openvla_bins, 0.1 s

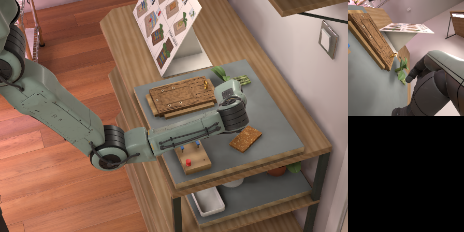R 186 -24 1787, 37 32 87, -31 -85 44, 43, tips 19 14 148, 19 99 150, 8 52 90, -14 48 79. Base. Camera 1372, -4 -70 -71

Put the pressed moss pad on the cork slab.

133 137 124 122 124 102 96 128 128 128 128 128 128 128 128 128 128 128 128 128 128 128
